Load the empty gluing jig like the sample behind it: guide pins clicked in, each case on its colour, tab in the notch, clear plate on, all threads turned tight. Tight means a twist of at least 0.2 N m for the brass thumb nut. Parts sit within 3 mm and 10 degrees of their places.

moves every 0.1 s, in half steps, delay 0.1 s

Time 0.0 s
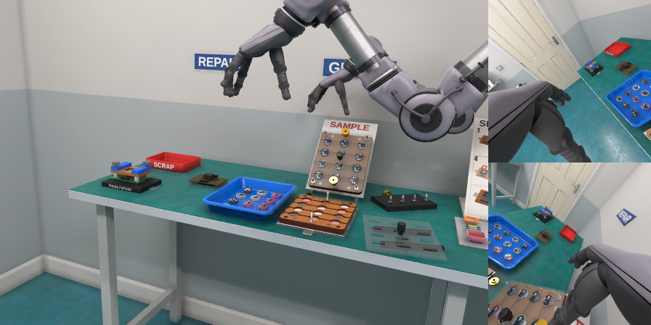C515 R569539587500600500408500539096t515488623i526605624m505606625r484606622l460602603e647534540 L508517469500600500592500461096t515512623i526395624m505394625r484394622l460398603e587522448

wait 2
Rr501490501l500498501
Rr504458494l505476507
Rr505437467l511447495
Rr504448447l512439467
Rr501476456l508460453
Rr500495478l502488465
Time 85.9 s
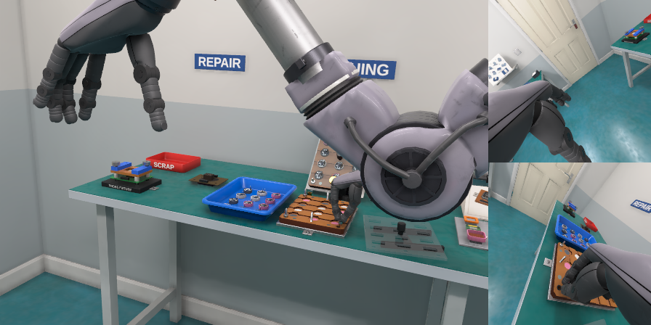C515 R562590487493599507427490568000t515539624i521552626m505553626r489540564l473538557e652540424 L464517371500600500592500460096t515512623i526395624m505394625r484394622l460398603e543522350

R494498491
R494500494
hold
hold
R500500500
hold
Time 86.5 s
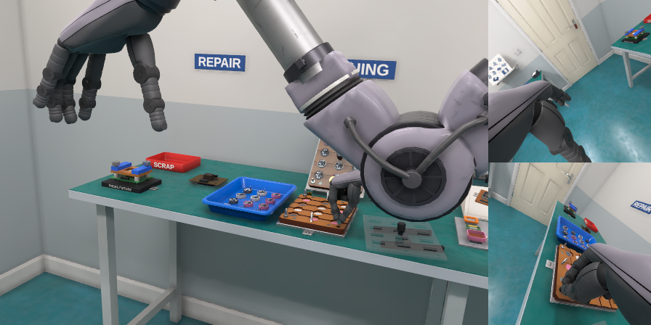C515 R561590486493599507427490568000t515539624i521552626m505553626r489540564l473538557e651540423 L463517371500600500592500460096t515512623i526395624m505394625r484394622l460398603e543522350

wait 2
R499502502
R499504502
R499504502
R499504502
R500506500
R502510501
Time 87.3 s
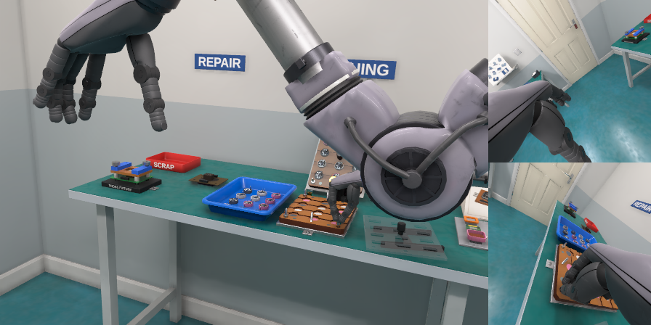C515 R560591486493599507427490568000t515539624i521552626m505553626r489540564l473538557e650540423 L463517371500600500592500460096t515512623i526395624m505394625r484394622l460398603e543522350

R504512498
R504514498
R503512495
hold
hold
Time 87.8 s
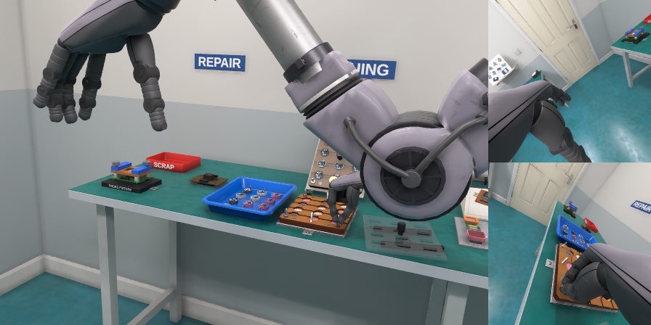C515 R560592486492599508427489568000t515540624i521552625m505553625r489540564l473538557e651540423 L463517371500600500592500460096t515512623i526395624m505394625r484394622l460398603e543522350

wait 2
R504512493
R504512490
hold
R505512489
hold
R504514490
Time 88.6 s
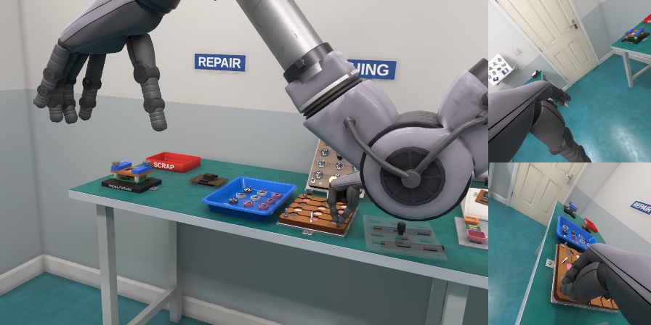C515 R561592486492599509427489568000t515540624i521552626m505553625r489540564l473538557e651540422 L463517371500600500592500460096t515512623i526395624m505394625r484394622l460398603e543522350

hold
hold
hold
R504514490500500500500
R504514490504500498500
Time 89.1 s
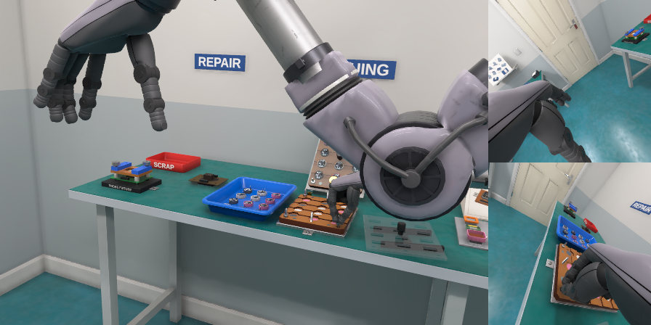C515 R560592486492599509427488568000t515540624i521552626m505553625r489540564l473538557e651540422 L463517371500600500592500460096t515512623i526395624m505394625r484394622l460398603e543522350

R505514492511502497500
R504514493513502499500
R506512494508500498500
R505512496
hold
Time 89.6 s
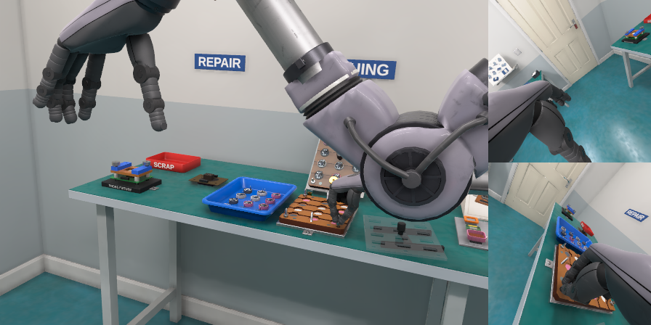C515 R560592486493598518427483567000t515540624i521552626m505553625r489540564l473538557e650540419 L463517371500600500592500460096t515512623i526395624m505394625r484394622l460398603e543522350

hold
hold
R506516494t500503499i500498499m500498500r500500499l500500499
R507522493t500504499i500497499r500501498l500501498
R510526492r500500497
R511530490r500501497l500501498
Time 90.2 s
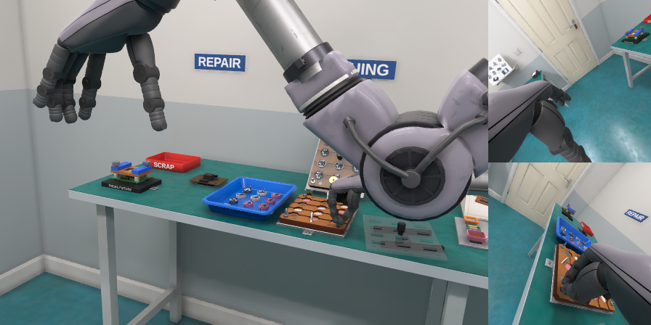C515 R560592486493598518427482566000t515540624i521551625m505553625r489540563l473538557e650540419 L463516371500600500592500460096t515512623i526395624m505394625r484394622l460398603e543522350

Rm500498500
hold
R509526489
hold
hold
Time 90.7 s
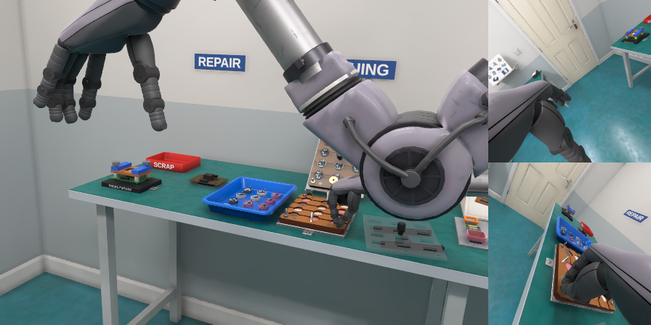C515 R561593486492598519427482566000t516541624i521551625m505553624r488541560l473539555e651539418 L463517371500600500592500460096t515512623i526395624m505394625r484394622l460398603e543522350

R508526491
R510530487
R510530487
R510530487
hold
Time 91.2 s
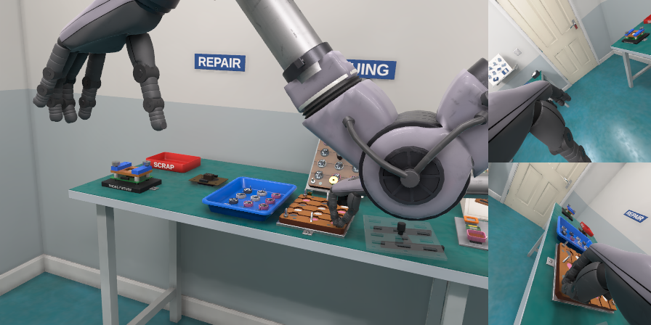C515 R561594486492598519427481566000t516541624i521551625m505554624r488541560l473539555e651539418 L463517371500600500592500460096t515512623i526395624m505394625r484394622l460398603e543522350

hold
R508520491
R504512493
R502506497
R499498497t500502499i500498499m500498500
R498494499t500501500i500499500m500499500
R497490501t500499500i500501500m500500499
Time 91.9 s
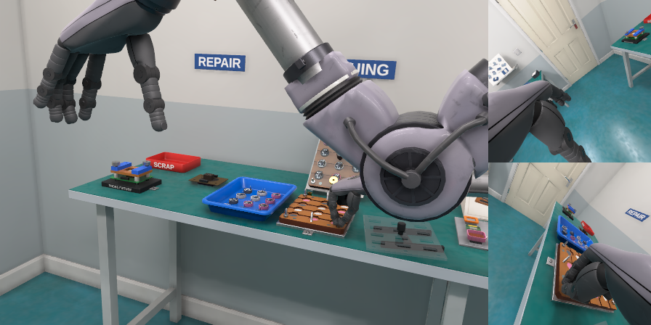C515 R561593486494598517427483567000t516541624i521551625m505554625r488541560l473539555e650540419 L463517371500600500592500460096t515512623i526395624m505394625r484394622l460398603e543522350

R497478501m500501499
R497468501t500499500i500502500
R500462500t500499500i500502500m500501499
R502460501t500495500i501507500m500505500r500499502l500499502
R500464500t500494500i501508500m500507501r500499504l500499503
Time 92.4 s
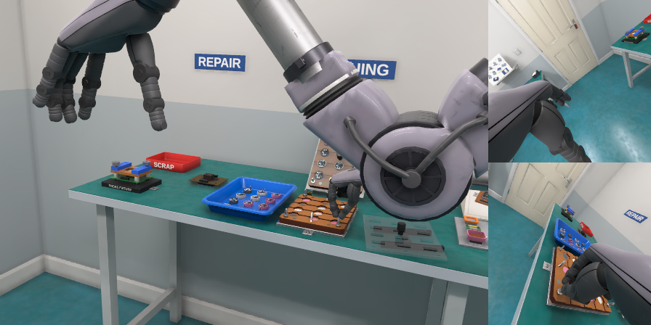C515 R560587486493598517427483567000t516539624i521553625m505555624r488541560l473539555e650540419 L463516371500600500592500460096t515512623i526395624m505394625r484394622l460398603e543522350

R500474500m500505501r500499505l500499504
R500486500
Rt499498500r500500502
Rl500500501
hold
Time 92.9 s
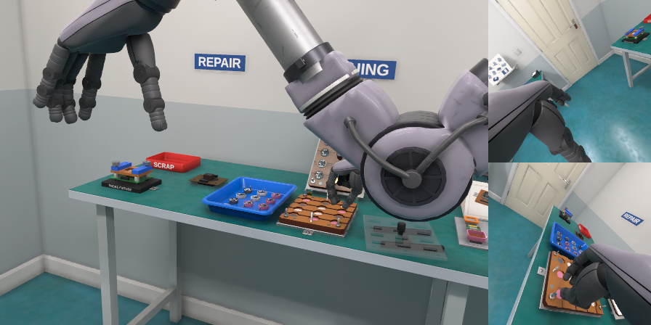C515 R560581486493598517427484567013t515533624i522561625m505561625r489540565l473538559e650540418 L464517371500600500592500460096t515512623i526395624m505394625r484394622l460398603e543522350

hold
Ri500501500
Rt500495502i501507502m500497498
Rt500482503i502521503m500486486
Rt500467501i503534501m500482468
Rt500462498i503535498m500488458
Rt500471496i502524496m500497466
Rm500501482
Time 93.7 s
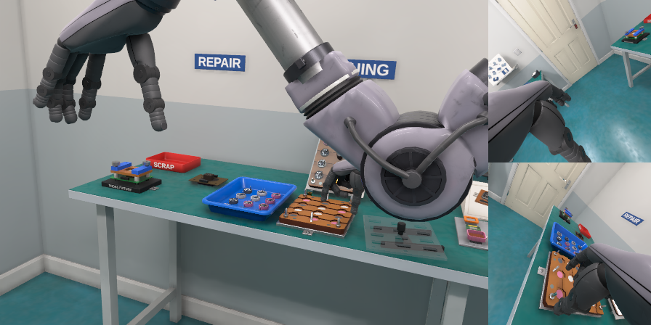C515 R560581486493598517427484567050t515503626i525593627m505543594r489540566l473538559e650540418 L463517371500600500592500460096t515512623i526395624m505394625r484394622l460398603e543522350

Rm500500492
hold
R499500502t500502501i499494501
R497496517504496498500t500506501i499491501
R492492535510492495500t501509501i499488501
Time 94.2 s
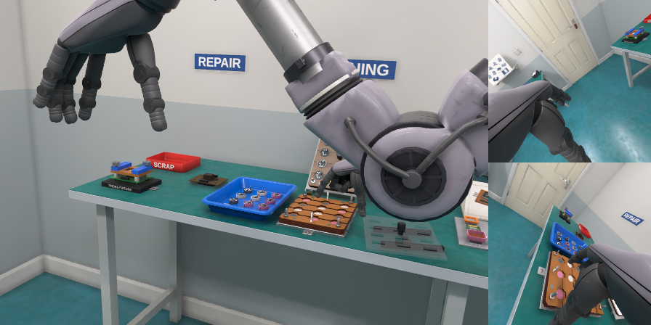C515 R560581486493598517427484567071t515488623i526603625m505544574r489540566l473538559e650540418 L464517371500600500592500460096t515512623i526395624m505394625r484394622l460398603e543522350

R490492553513488494500t500511501i499489500
R489492559514486492500t500511501i499489500
R489496564514486492500i499490500
R489498564514486492500t500504499i499490500
R491502563515486491500t500501498i499489500
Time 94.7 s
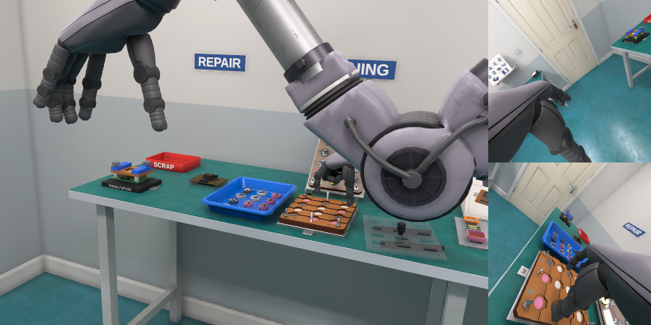C515 R558580499497596527420481557046t515503626i524585626m505544574r489540566l473538559e649540431 L464517371500600500592500460096t515512623i526395624m505394625r484394622l460398603e543522350

R491502563515486491500t500504499i499489500
R489504564516486493500t500508500i499489500
R489504564516486493500t500510500
R490504565515486491500t500510500i500495500
R490504565515484491500t500509500i500496500
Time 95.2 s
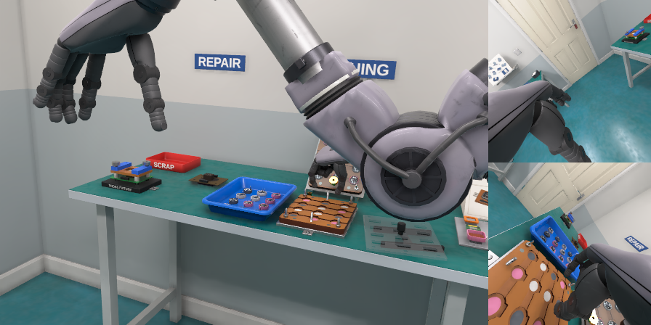C515 R555580516500592540412481544031t515511625i522569626m505544574r489540566l473538559e646539445 L463517371500600500592500460096t515512623i526395624m505394625r484394622l460398603e543522350

R490502565516484493500t500510500
R491504563514486492500t500511500
R491504563514486492500t500502499i500496499
R489504564516486493500t500503499i499495499m500500497r500500498l500500498
R492508561517486492500t500502500i500501500m500500501r500500501l500499500
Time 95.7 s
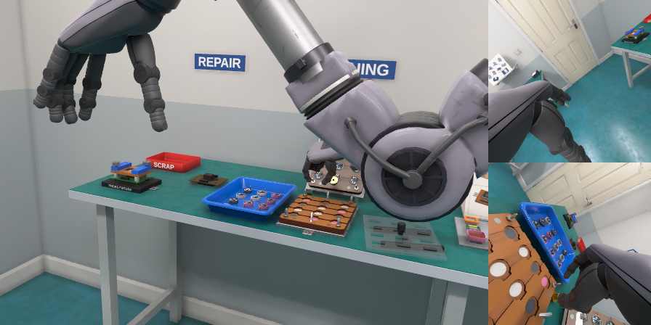C515 R553581534500586551406483529015t515524624i522565625m505544574r489540566l473538559e641536457 L463517371500600500592500460096t515512623i526395624m505394625r484394622l460398603e543522350

R494512555514486492500t500502500i500501500m500500501r500500501
R497516543509490494500t500504500i500498500m500500499r500500499l500500499
R500520531t500501500i500502500m500500501r500500501l500500501
R502524520t500502500i500499500m500499500r500499500l500501500
R503526514502500501500i500503500m500500501r500500501l500500501
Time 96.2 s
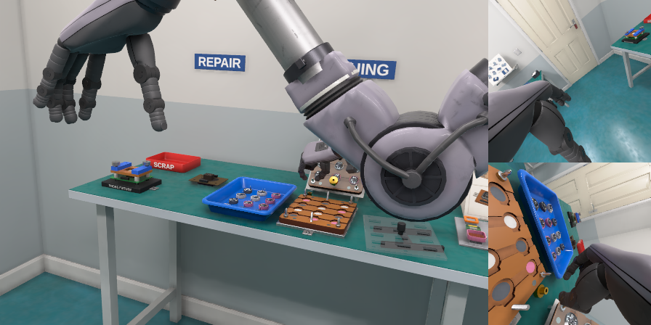C515 R552584547500580560403487518011t515527624i522562625m505544573r489540565l473537558e635533464 L463517371500600500592500460096t515512623i526395624m505394625r484394622l460398603e543522350

R505526510
R505524508
R501514506
hold
hold
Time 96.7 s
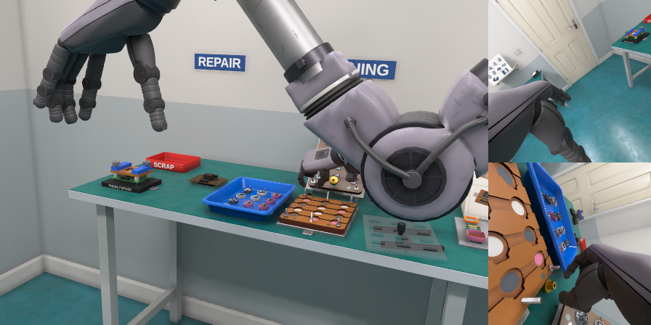C515 R553590550499580560403486518012t515528624i522565625m505544574r489540566l473537559e632533464 L464517371500600500592500460096t515512623i526395624m505394625r484394622l460398603e543522350

hold
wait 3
R502512501
R502522501
R500524500
R498522499
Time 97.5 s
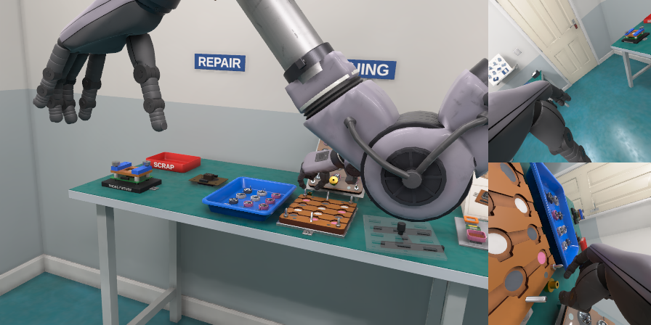C515 R553592550500580560403486518012t515528624i522565625m505544574r489540566l473537559e631533464 L464517371500600500592500460096t515512623i526395624m505394625r484394622l460398603e543522350

R498520499
R500518500
R500512500
Rt500501500
Rt500504500i500497500
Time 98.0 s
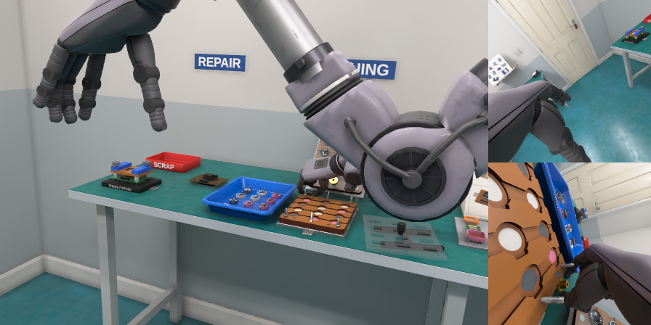C515 R553597550500580560403486518012t515528624i522565625m505544574r489540566l473537559e628533464 L463517371500600500592500460096t515512623i526395624m505394625r484394622l460398603e543522350

Rt500504500
Rt500504500
Rt500504500i500497500
Ri500497500
Rt500504500i500497500
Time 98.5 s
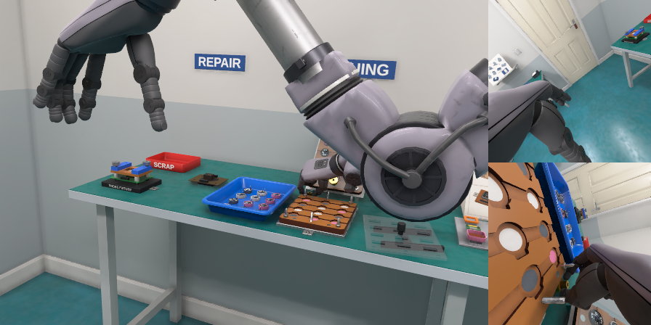C515 R553597550500580560403486518005t515532624i522562625m505544574r489540566l473537559e628533464 L463517371500600500592500460096t515512623i526395624m505394625r484394622l460398603e543522350

Rt500504500i500497500
Rt499500500i500501500
Rt501504498i500495498m500500499r500500499
Rt501510496i499490496m500500497r500500497l500500498
Rt502513495i499487495
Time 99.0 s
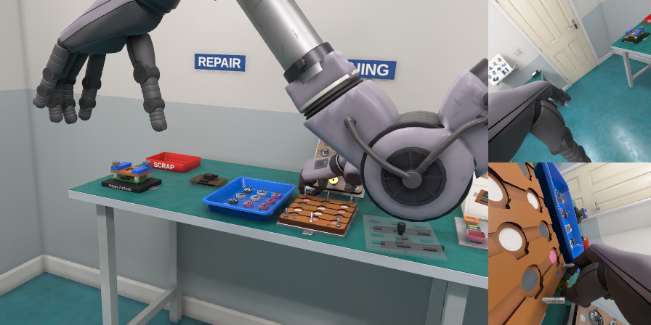C515 R553597550499580560403486518002t515535624i522560625m505544574r489540566l473537559e628533464 L463517371500600500592500460096t515512623i526395624m505394625r484394622l460398603e543522350

Rt501512496m500500497r500500497l500500497
R500498500m500500497r500500497
R500486500t502510497m500500497l500500498
R500470500t503510497m500500497r500500497l500500498
R498460496m500500497r500501497l500500498
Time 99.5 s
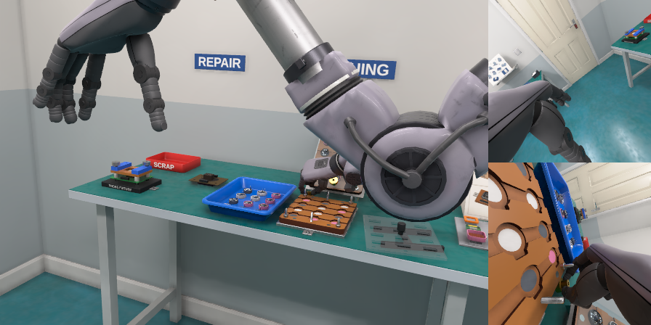C515 R553596550499580560403486518000t514537623i521559625m505544569r489540561l473537556e629533464 L463517371500600500592500460096t515512623i526395624m505394625r484394622l460398603e543522350

R497456489
R498450473497500501500t503511497m500500497r500501497l500501498
R506448461493500500500
R523462460480504502500
R542478463466506502500m500501498r500501499l500501498
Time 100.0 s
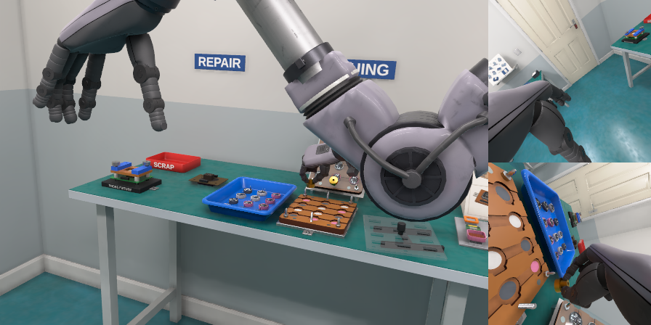C515 R553583544499582557403486519000t515537624i521559625m505544564r488541557l473538553e640533463 L463517370500600500592500460096t515512623i526395624m505394625r484394622l460398603e543522350

R556494467457508501500
R564500465453508504500
R565504463453508504500
R568506462453506504500r500501500l500501500
R567506464454508502500
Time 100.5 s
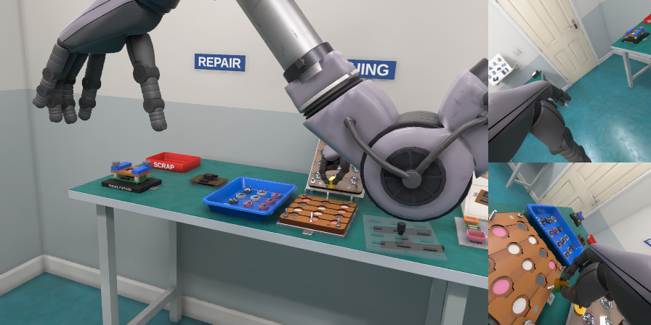C515 R567583534500596526404492528000t515537624i521559625m505545563r488542556l472539551e656527470 L463517371500600500592500460096t515512623i526395624m505394625r484394622l460398603e543522350

R566506466454508502500
R565510468453508504500
R565514472453508504500
R560522479453506504500
R550530489456504503500
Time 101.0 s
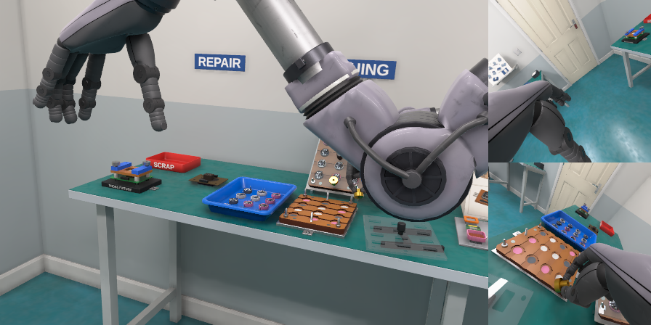C515 R585586522497598482407504536000t515537624i521559625m505545563r488543556l472540551e674507484 L464517371500600500592500460096t515512623i526395624m505394625r484394622l460398603e543522350

R542538498457502504500
R536540503459502505500
R529536502464500506500
R523530500471500505500
R513518499482500503500
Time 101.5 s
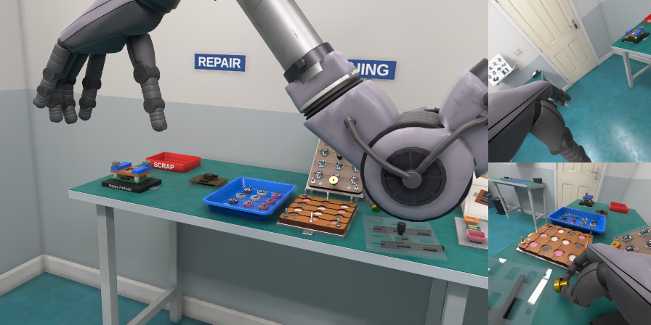C515 R594594520493587451407512534000t515537624i521559625m505545563r488543556l472540551e669508486 L464517371500600500592500460096t515512623i526395624m505394625r484394622l460398603e543522350

hold
hold
hold
hold
R500502500
R500506500
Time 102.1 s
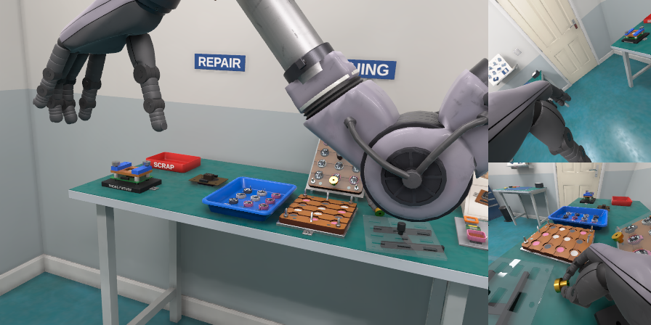C515 R596596519492583444407514533000t515537624i521559625m505545563r488543556l472540551e665510486 L464517371500600500592500460096t515512623i526395624m505394625r484394622l460398603e543522350

R500510500
R499510502
R501510503
R501508506
R503508507
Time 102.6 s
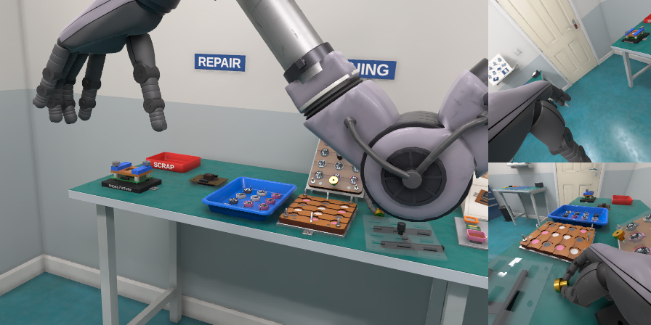C515 R596598520492583444407514533000t515537624i521559625m505545563r488543556l472540551e663512486 L463517371500600500592500460096t515512623i526395624m505394625r484394622l460398603e543522350

R500508507
R500508507
R500508507
R503508507
hold
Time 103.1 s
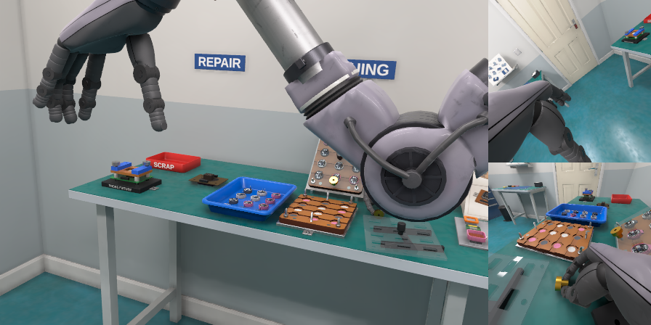C515 R596600521492583444407513533000t515537624i521559625m505545563r488543556l472540551e660513486 L463517371500600500592500460096t515512623i526395624m505394625r484394622l460398603e543522350

hold
hold
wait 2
R501500498t500506498i499494498
R503498499t500499500i500499500
R502498501i500501500
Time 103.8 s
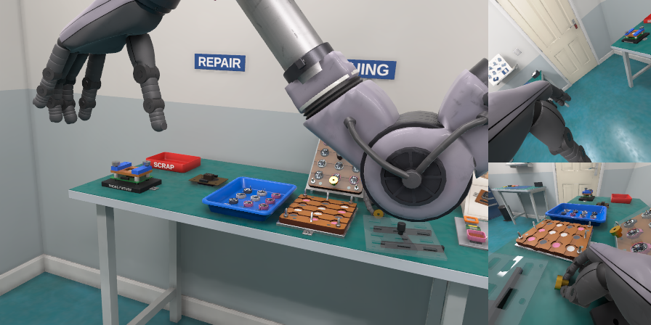C515 R596600522492583444407514533001t516536624i522559625m505545563r488543556l472540551e659513486 L463517371500600500592500460096t515512623i526395624m505394625r484394622l460398603e543522350

hold
Rt500499500i500501500
R500500500502500501500i500501500
R499496497513500499500t500494500i500505500m500500501
R499490494524500496500t500490500i501509500m500499505r500498504l500499504
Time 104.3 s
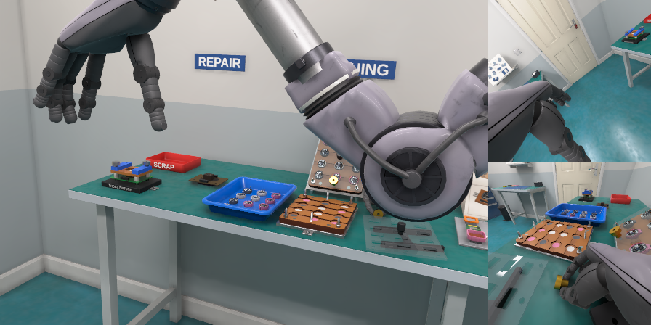C515 R596600522492583446407513533004t516534624i522561625m505545563r488543556l472540551e660513486 L463517371500600500592500460096t515512623i526395624m505394625r484394622l460398603e543522350

R501486491534498495500t499488500i501511500m500500506r500499505
R499486490538498496500m500500506r500499505l500499504
R497486489538498496500i500503500m500500506r500499505l500499504
R496486488538498496500m500499505r500499505l500499504
R497486489540498497500t500499500m500499504r500499504
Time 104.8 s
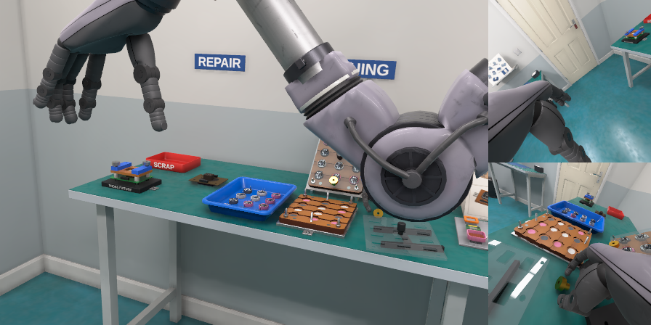C515 R596597521497596474407507535022t515522624i523572625m505544571r489541563l473538557e674508483 L463517371500600500592500460096t515512623i526395624m505394625r484394622l460398603e543522350

R497488489540498497500i500500501m500500502
R497492489540498497500r500499501
R497496489541498495500
R499500487541500495500
R499500490541500495500
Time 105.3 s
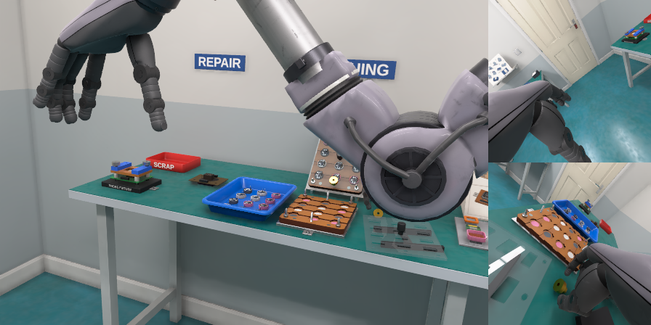C515 R595595519502599513406497534022t515521624i523572626m505544574r489540566l473538559e682515468 L463517371500600500592500460096t515512623i526395624m505394625r484394622l460398603e543522350

R499502490539498494500
R500504493540498492500
R498504492542498493500
R499506490542500493500
R499506490539500494500
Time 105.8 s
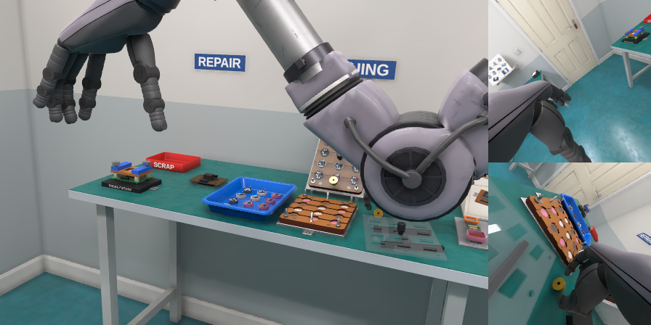C515 R595595518507590544406492532022t515521624i523572626m505544574r489540566l473538559e681523455 L463517371500600500592500460096t515512623i526395624m505394625r484394622l460398603e543522350

R498506492539498494500
R497506493534498495500
R499504494526498495500
R499502497519498496500
R499502497514498497500
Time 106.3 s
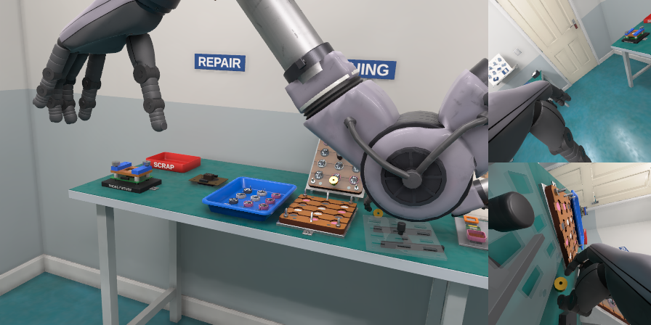C515 R595596517511573568405488528022t515521624i523572626m505544574r489540566l473538559e678528446 L463517371500600500592500460096t515512623i526395624m505394625r484394622l460398603e543522350

R498502499507498500500
R500500500
hold
hold
hold
hold
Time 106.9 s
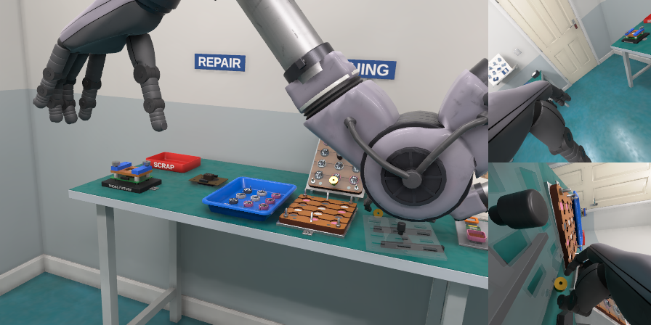C515 R595596517510570571405487527022t515521624i523572626m505544574r489540566l473538559e677528445 L463517371500600500592500460096t515512623i526395624m505394625r484394622l460398603e543522350

hold
R501508503
R500516504
R498514503
R499508502t500501501i500497500
Rt500504501i500494500
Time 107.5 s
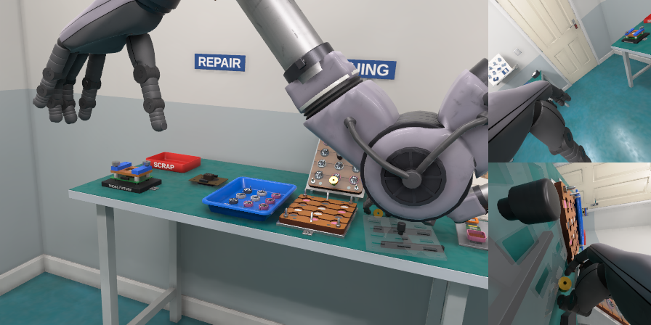C515 R595598517510570571405487527022t515521624i523572626m505544574r489540566l473538559e676529446 L463517371500600500592500460096t515512623i526395624m505394625r484394622l460398603e543522350

R500500500502502501500t500504500i500494499
Rt500506500i500494500
R500500500500500500500t500506500i500494500
hold
Rt500505500i500494500
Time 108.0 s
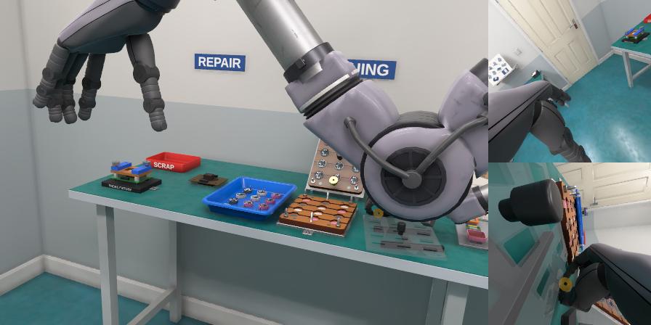C515 R595598517510569571405486527011t515527625i522564626m505544574r489540566l473538559e676529445 L463517371500600500592500460096t515512623i526395624m505394625r484394622l460398603e543522350

Rt500505498i499494498
Rt501511497i499490496m500500497r500500497l500500498
Rt502515495i499486494
Rm500500497r500500497l500500498
Rt503515495i499486495m500500497r500500497l500500498
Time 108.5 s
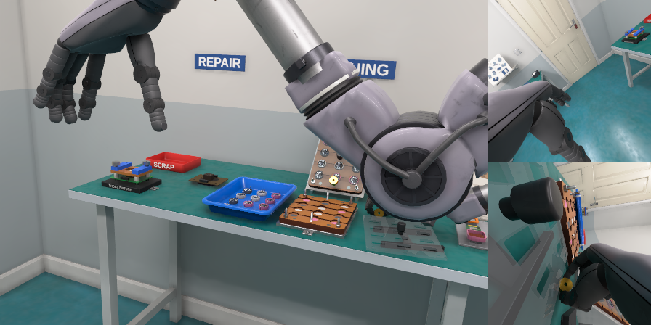C515 R595598517510569571405487527009t514529624i522562625m505544572r489540563l473538557e676529446 L464517371500600500592500460096t515512623i526395624m505394625r484394622l460398603e543522350

Rt503515496m500500497r500500497l500500498
Rm500500497l500500498
R501492503494500501500m500500497r500501497l500500498
R501486503487500501500
R501488506477500502500m500500497r500501497l500501498
